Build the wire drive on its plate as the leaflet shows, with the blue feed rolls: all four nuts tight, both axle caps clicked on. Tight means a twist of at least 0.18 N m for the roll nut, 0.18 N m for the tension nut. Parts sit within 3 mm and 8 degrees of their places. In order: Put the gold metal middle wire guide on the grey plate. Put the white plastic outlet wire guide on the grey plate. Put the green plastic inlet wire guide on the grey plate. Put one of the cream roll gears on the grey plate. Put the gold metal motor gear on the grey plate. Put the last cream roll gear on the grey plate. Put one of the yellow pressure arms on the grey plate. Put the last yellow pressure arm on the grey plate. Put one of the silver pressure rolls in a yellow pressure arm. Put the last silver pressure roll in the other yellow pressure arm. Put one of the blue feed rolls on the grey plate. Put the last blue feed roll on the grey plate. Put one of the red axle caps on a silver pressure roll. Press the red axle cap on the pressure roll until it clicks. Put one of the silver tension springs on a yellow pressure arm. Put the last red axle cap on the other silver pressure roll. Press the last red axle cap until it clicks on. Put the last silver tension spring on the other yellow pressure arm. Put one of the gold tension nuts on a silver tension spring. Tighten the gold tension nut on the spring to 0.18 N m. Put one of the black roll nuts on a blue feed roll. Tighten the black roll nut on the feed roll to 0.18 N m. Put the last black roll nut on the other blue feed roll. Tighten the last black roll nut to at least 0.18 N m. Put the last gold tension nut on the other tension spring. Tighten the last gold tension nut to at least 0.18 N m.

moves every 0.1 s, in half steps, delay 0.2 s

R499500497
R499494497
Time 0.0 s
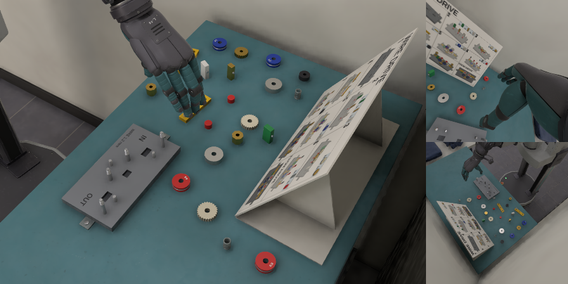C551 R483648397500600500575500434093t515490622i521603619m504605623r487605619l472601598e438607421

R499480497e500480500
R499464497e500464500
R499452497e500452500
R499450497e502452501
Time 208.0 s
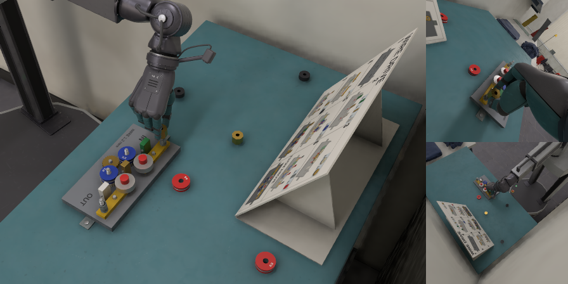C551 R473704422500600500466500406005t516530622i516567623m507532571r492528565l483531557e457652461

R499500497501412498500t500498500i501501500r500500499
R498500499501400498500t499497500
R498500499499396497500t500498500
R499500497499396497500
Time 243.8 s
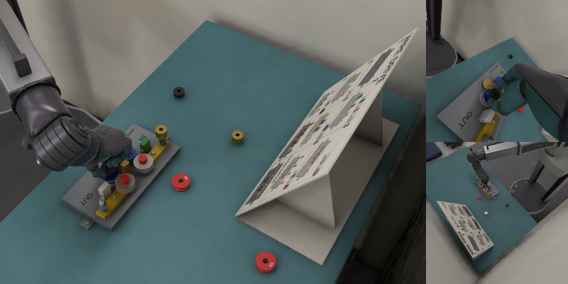C551 R446707400500600499535501594008t515529623i515568623m506536587r492531578l482532570e426655394

R501502498500518500500t501518494i501492498m500498496r500499496l501499497
R501502498500540500500t502523492i502486496l502499496
R500500500500570500500t502521493m500498496r500499496
R500500500500594500500i502484496m500498496r500499496l502500496
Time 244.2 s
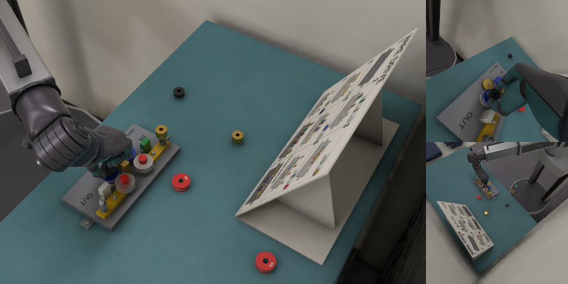C551 R446708400500600499547501588005t514530622i515566623m506535584r492531575l482531568e423655395

R500500500500608500500m500498496r500499496l502500496
R502498501498612499500t504519493m500499496r500499496
R502498501498612499500m500499496r500499496l501499496
R501500498498610499500m500499496r500499496l500499496
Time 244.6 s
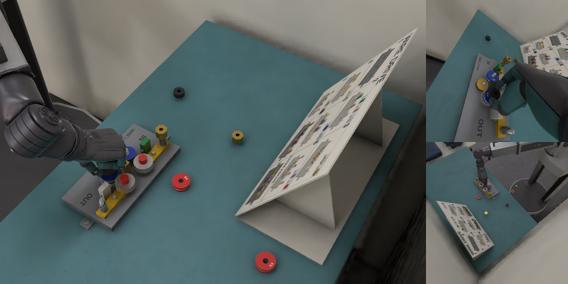C551 R446708400498600500594502534004t514531622i515566622m507533579r492530572l484531563e410655408

R501500498498610499500m500499496r500499496
R500498500498612499500m500499496r500499496l500500498
R500498500497608498500m500499496r500500496l500501498
R503498499496604500500
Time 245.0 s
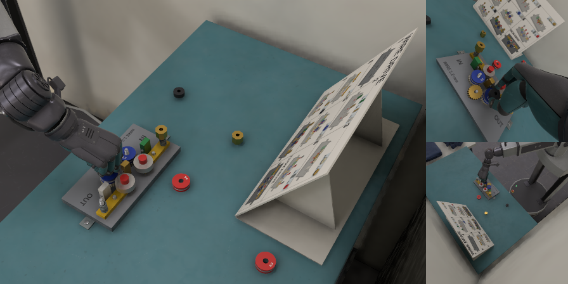C551 R446708400498600501594502466003t515531622i515567623m507532575r492528568l483530559e406654428

R503498499497602501500t503517494m500500497r499500497
R503498499497602501500
R501500498499606502500
R501500498499610502500
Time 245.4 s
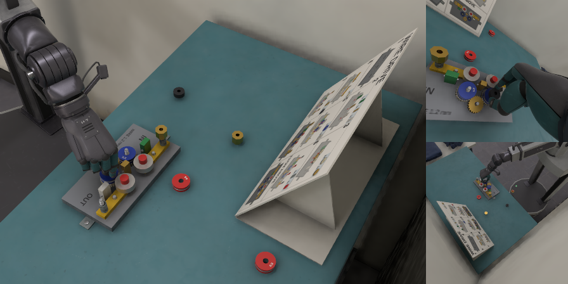C551 R446708400500600502537502407003t515532622i515567623m507532571r492528565l483531557e416654442

R499498497498610503500
R499500497498610503500
R499500497499588502500
R501498498499546502500
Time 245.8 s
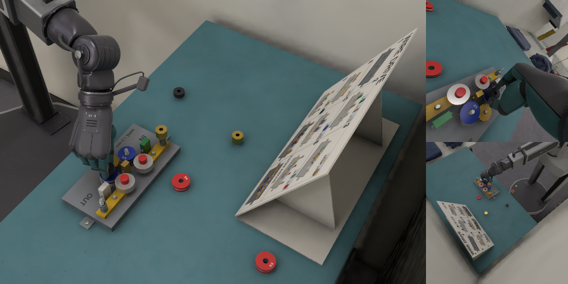C551 R446708400501600501469501405003t516531622i515567623m507532571r492528565l483531557e435654442

hold
Rt502515495i502486497m500501499r500501498l501500500
Rt502510498i501492499
R498494499t501505499i501496500r500500499
